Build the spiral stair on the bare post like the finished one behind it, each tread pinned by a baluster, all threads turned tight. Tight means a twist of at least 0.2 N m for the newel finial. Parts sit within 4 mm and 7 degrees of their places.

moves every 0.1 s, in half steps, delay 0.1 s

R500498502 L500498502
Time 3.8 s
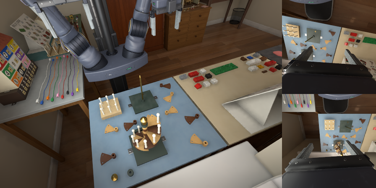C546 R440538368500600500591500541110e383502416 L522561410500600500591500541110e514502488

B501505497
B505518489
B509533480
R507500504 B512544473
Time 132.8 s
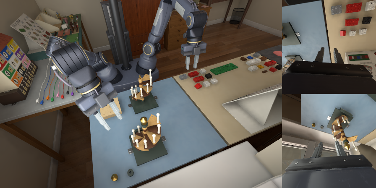C546 R469595310534589470567500575042e404562390 L558611405503598480599500513032e538540492

R512590445492488492500
R518600453492488492500
R522602460492488492500
R522600462494490492500
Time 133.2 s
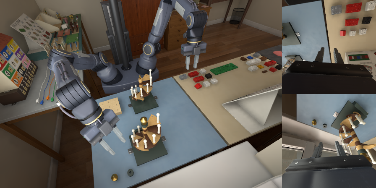C546 R471615298541586469560500580042e403572382 L559611405503598480599500513032e538540492

R522602462494488490500
R520596462494490490500e503574464
R518588467494490492500
R515576473496492493500
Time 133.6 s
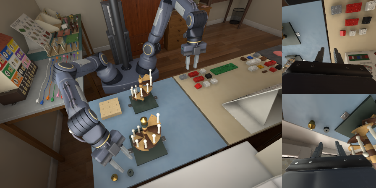C546 R476635290549582469554500584042e403584375 L558611405503598480599500513032e538540492

R510552486
R501532496
R500514502498500500500
hold
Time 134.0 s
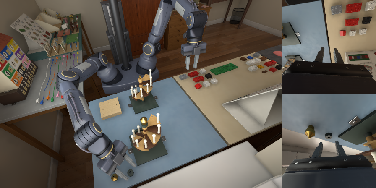C546 R477645287552580469551500586042e404593371 L559611405503598480599500513032e538540492

hold
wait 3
R500496502
hold
hold
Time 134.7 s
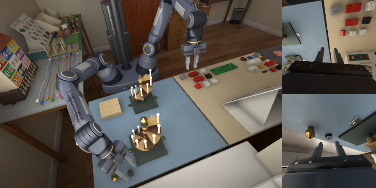C546 R477646287552580469551500586042e404593371 L559611405503598480599500513032e538540492

hold
R500510502
R499524504
R499530504
R500524502
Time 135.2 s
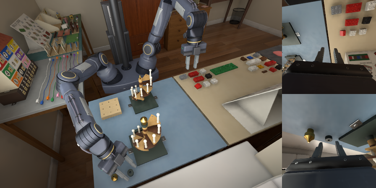C546 R477649288552580469551500586042e404594371 L559611405503598480599500513032e538540492

R500514502
hold
R498498501
R498498501500500500460
R498498501500500500460
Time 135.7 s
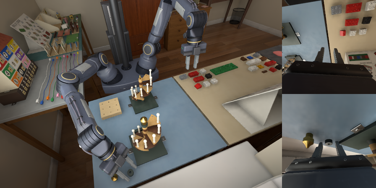C546 R477652288552580469551500586042e403596371 L559611405503598480599500513032e538540492

R500498502500500500460
hold
R500498502500500500473
hold
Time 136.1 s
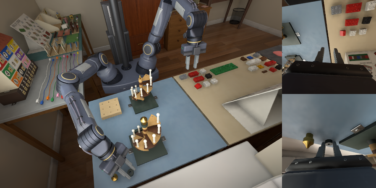C546 R477652288552580469551500586024e403596371 L558611405503598480599500513032e538540492

R500494500
R500484500
R500468502
R500442506
R501418513500498500500
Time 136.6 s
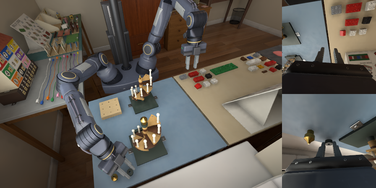C546 R477648288552580469551500586024e404595371 L558611405503598480599500513032e538540492

R502400523500496500500
R502396532500496500500
R505396538500496500500e495454521
R506394541500496500500
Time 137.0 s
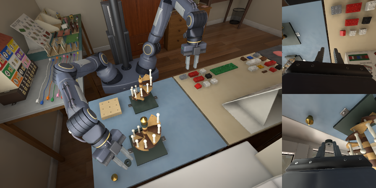C546 R478628292552580470550500587024e404585374 L558611405503598480599500513032e538540492

R506394543500494500500
R505394547
R506402559500496500500
R509412572500496500500
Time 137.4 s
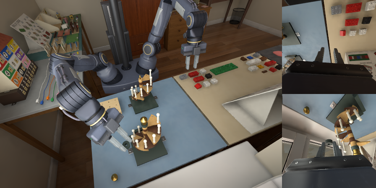C546 R479607301553580472547500588024e403575380 L559611405503598480599500513032e538540492

R511432587500494500500
R512454600500494500500
R512476610500494500500e454456551
R511490612
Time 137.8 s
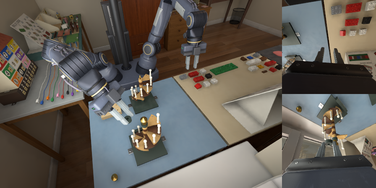C546 R482595319554580473544501590024e398564389 L559611405503598480599500513032e538540492

R513498614502496500500
R513498613502494499500
R515498615
R513498613500494500500
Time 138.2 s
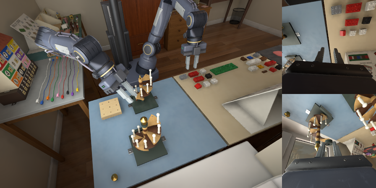C546 R485594342555580475541500591024e390555401 L559611405503598480599500513032e538540492

R515498615
R515498615500494500500
R513498614e488474559
R512500608502494500500e490478557
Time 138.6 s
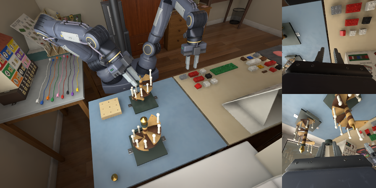C546 R488594365556580477538501592024e387547415 L559611405503598480599500513032e538540491

R511502597e495480554
R511506581500496500500e497484545
R504514548
R499518520
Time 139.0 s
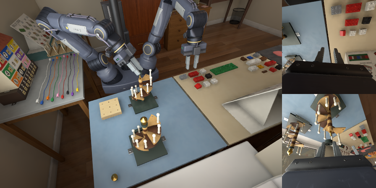C546 R490595384556580478536500593024e386543426 L559611405503598480599500513032e538541491

R499512504
hold
hold
R498498501
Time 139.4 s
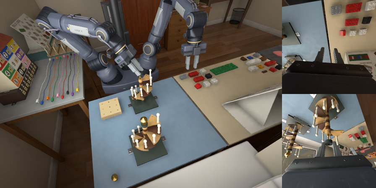C546 R491598384556580479536500593024e386543427 L559611405503598480599500513032e539541491

R498500501
R498504501
R500510502
R500516502
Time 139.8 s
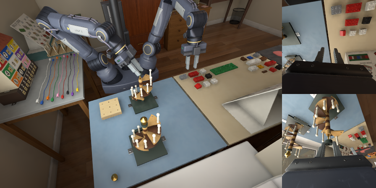C546 R490598384556580478536500593024e386543427 L559611405503598480599500513032e538540491

R498520501
R498522501
R498520501
R500518502
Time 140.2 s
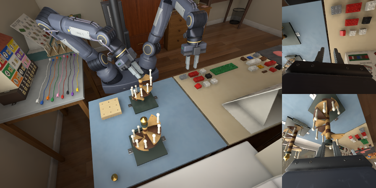C546 R490603385556580479536500593024e386543426 L559611405503598480599500513032e538540491

R500512502
R500508502
hold
hold
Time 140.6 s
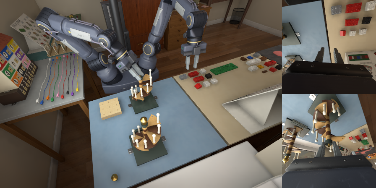C546 R490605384556580478536500593024e386543425 L559611405503598480599500513032e538540491

hold
R498502501500500500511
hold
hold
hold
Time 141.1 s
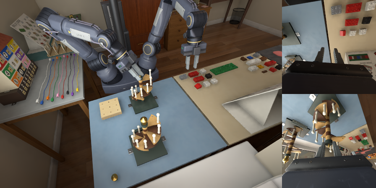C546 R490605385556580479536500593027e386543425 L559611405503598480599500513032e539541491

R500496502
R493486504
R482474506
R467460502
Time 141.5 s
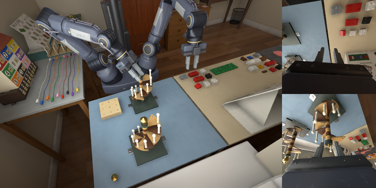C546 R490605385556580479536500593035e386543426 L559611405503598480599500513032e538541491

R459452490500502500507
R462464454500506500500
R471488417500508500500
R475514395500510500500
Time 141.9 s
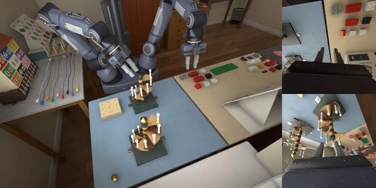C546 R483597381556580477537500593035e384541435 L559611405503598480599500513032e539540491

R477526393500510500500e492530418
R477536393500510500500e494534418
R478540398500510500500e497534427
R479544400498510500500e502534433
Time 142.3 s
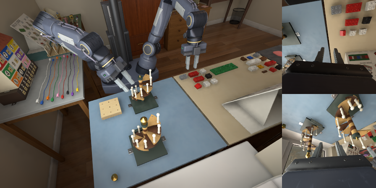C546 R478601360554580474543500590042e383547419 L559611405503598480599500513032e539540491

R479544402498510500500e504536435
R479546400498510500500e506540435
R479546400498512500500
R477548400500512500500
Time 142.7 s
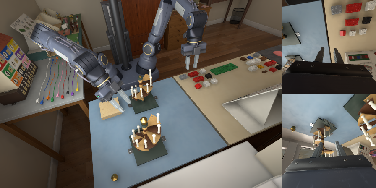C546 R474611339552580471549500587042e383554406 L558611405503598480599500513032e538540492

R479544402500510500500
R479544402498510500500
R477546400498510500500
R477544402498510500500
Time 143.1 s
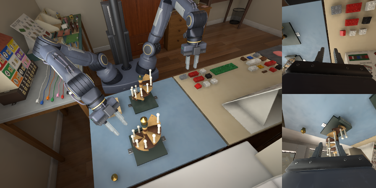C546 R470621318550580467556500583042e386564393 L558611405503598480599500513032e538540492

R479544400500510500500
R479544400500510500500
R479546402498510500500
R481540417498510500500
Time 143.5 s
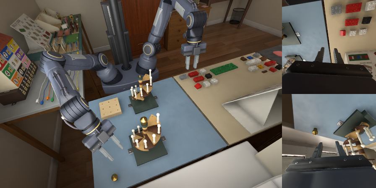C546 R465630297548580464561499579042e392576382 L558611405503598480599500513032e538540492

R486534433498508500500
R491528461
R496524484
R499512498
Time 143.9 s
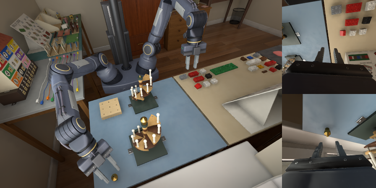C546 R462638283546580461565499576042e398587375 L558611405503598480599500513032e538540492

hold
R500498502
hold
R500500502
R500508502e497510497
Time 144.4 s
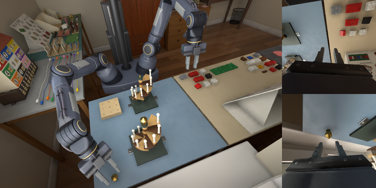C546 R462640282546580461565500576042e398587374 L558611405503598480599500513032e538540492

R499518504e495514495
R499530504e495516495
R501536504e497514495
R500534502e500514494
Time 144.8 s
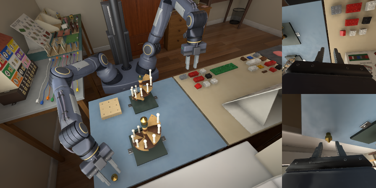C546 R462645283546580461565500576042e397589374 L558611405503598480599500513032e538541492

R500524502e499512496
R500510502e500508498
Re500504498
hold
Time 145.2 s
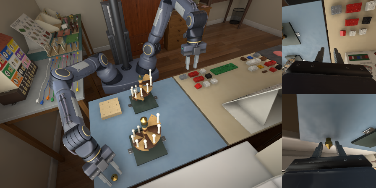C546 R462649283546580461565500576042e396591373 L558611405503598480599500513032e538541492

R500498502500502500460
R500498502500500500460
R500496502500500500460
hold
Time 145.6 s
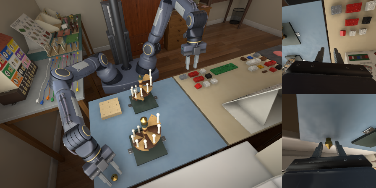C546 R462649283546580461565500576041e396591373 L558611405503598480599500513032e538540492

R500498502500500500466
hold
hold
R500486502
R501468504
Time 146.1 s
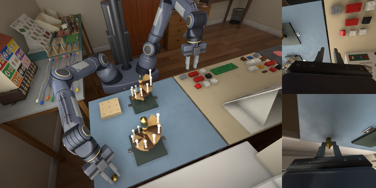C546 R462649283546580461565500576025e396591373 L558611405503598480599500513032e538540492

R503442513
R506426526500496500500
R515428555500494500500
R523440582500490500500
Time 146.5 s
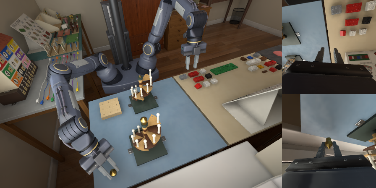C546 R463638286546580462564500577025e396586375 L558611405503598480599500513032e538540492

R525450597500490500500
R524452601500490500500e470444546
R528452604500490500500e474446547
R528452604500490500500
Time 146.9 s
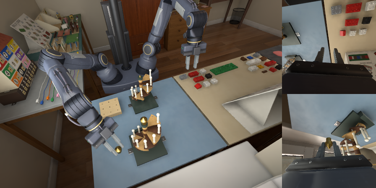C546 R468628305549580464559500581025e390572385 L559611405503598480599500513032e538540492

R528452602500490500500
R526454601502490500500
R528452602502488500500
R526452601500488500500
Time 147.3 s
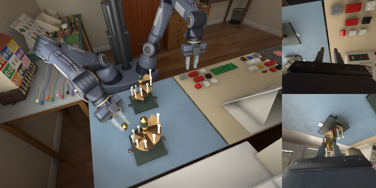C546 R474618326551580468553500585025e387561395 L558611405503598480599500513032e538540492

R527454599500490498500
R526454601500490498500
R528452604500490500500
R527454599500490500500
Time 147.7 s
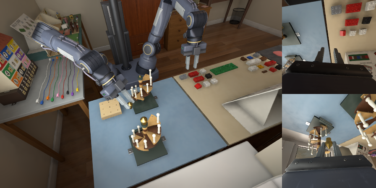C546 R480609347553580471547500588025e385552407 L559611405503598480599500513032e538540492

R528452602502490500500e498474549
R528452604502490500500e499478547
R526452601500490500500
R527454599500490500500
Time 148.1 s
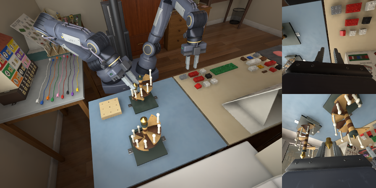C546 R486600367555580475541500591025e385546418 L559611405503598480599500513032e538541491

R522462588500490500500
R518474570500492500500
R510494544
R505510520
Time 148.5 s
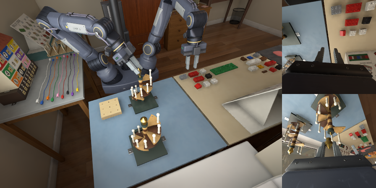C546 R490593383556580478536500593025e386543427 L559611405503598480599500513032e538541491

R501514504
hold
R498498501
hold
